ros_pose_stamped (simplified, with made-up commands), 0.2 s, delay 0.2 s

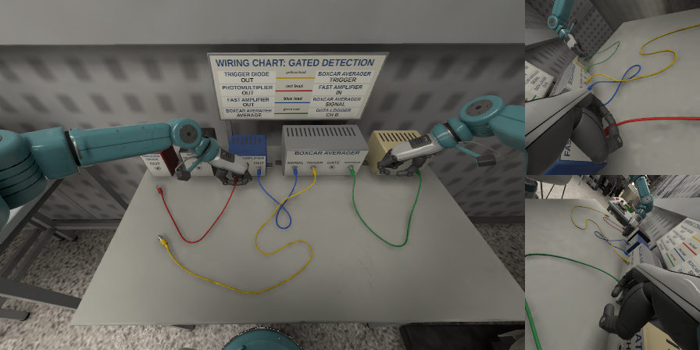R 551 -376 75, 1 0 -100, 16 99 0, 8, tips 18 31 107, 18 63 108, 7 43 74. L 545 78 38, 5 1 -100, -9 100 1, 0, tips 17 -38 106, 19 -53 108, 6 -45 63. Base. Head 0 49. Camera 171 0 516, 65 0 -76, 0 -100 0
right_pose: {position: {x: 0.5512, y: -0.3761, z: 0.0751}, orientation: {x: 0.078, y: 0.997, z: -0.001, w: 0.003}}
right_gripper: {position: 0.0076}
right_thumb: {thumb_x: 0.0175, thumb_y: 0.0308, thumb_z: 0.1067}
right_index: {index_x: 0.0176, index_y: 0.0632, index_z: 0.1081}
right_middle: {middle_x: 0.0065, middle_y: 0.0434, middle_z: 0.0739}
left_pose: {position: {x: 0.5448, y: 0.0783, z: 0.0376}, orientation: {x: -0.043, y: 0.999, z: 0.005, w: 0.027}}
left_gripper: {position: 0.0000}
left_thumb: {thumb_x: 0.0172, thumb_y: -0.0378, thumb_z: 0.1057}
left_index: {index_x: 0.0188, index_y: -0.0533, index_z: 0.1079}
left_middle: {middle_x: 0.0064, middle_y: -0.0447, middle_z: 0.0626}
base: {forward: 0.0000, left: 0.0000, turn_left: 0.000}
head: {pan: 0.000, tilt: 0.860}

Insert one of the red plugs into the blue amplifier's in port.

right_pose: {position: {x: 0.5511, y: -0.3761, z: 0.0752}, orientation: {x: 0.078, y: 0.997, z: 0.000, w: 0.003}}
right_thumb: {thumb_x: 0.0173, thumb_y: 0.0305, thumb_z: 0.1064}
right_index: {index_x: 0.0178, index_y: 0.0631, index_z: 0.1077}
right_middle: {middle_x: 0.0065, middle_y: 0.0431, middle_z: 0.0740}
left_pose: {position: {x: 0.5562, y: 0.0786, z: 0.0351}, orientation: {x: -0.042, y: 0.999, z: 0.004, w: 0.029}}
left_thumb: {thumb_x: 0.0182, thumb_y: -0.0422, thumb_z: 0.1042}
left_index: {index_x: 0.0199, index_y: -0.0493, index_z: 0.1059}
left_middle: {middle_x: 0.0063, middle_y: -0.0447, middle_z: 0.0625}
